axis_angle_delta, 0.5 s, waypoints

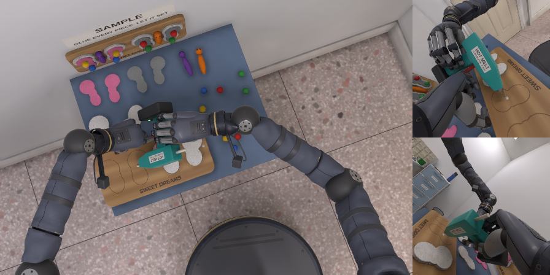R 517 228 900, 13 71 -70, -13 71 69, 22, tips 15 26 124, 20 64 125, 4 63 125, -12 62 121, -29 61 109. L 513 308 828, 0 -1 -100, -23 97 -1, 28, tips 16 -17 107, 16 -75 108, 6 -43 74, -10 -40 66, -22 -39 59. Base. Camera 318 136 2164, 14 -2 -99, -13 -99 0

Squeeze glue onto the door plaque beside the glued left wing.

right position: -0.2 -3.5 2.5; rotation: 0.22 -0.52 0.83 0.2; gripper: 0.7; thumb: -0.1 3.4 -1.3; index: 0.0 -1.6 -0.6; middle: 0.0 -0.8 -0.3; ring: 0.1 -0.4 -0.1; little: 0.2 -0.1 0.0
left position: 0.2 1.0 -0.4; rotation: 0.23 -0.02 0.97 1.8; gripper: 3.0; thumb: 0.0 0.0 0.0; index: 0.0 -0.6 -0.1; middle: 0.0 0.0 0.0; ring: 0.0 0.0 0.0; little: 0.0 0.1 0.0
base: 0.0 0.0 0.0
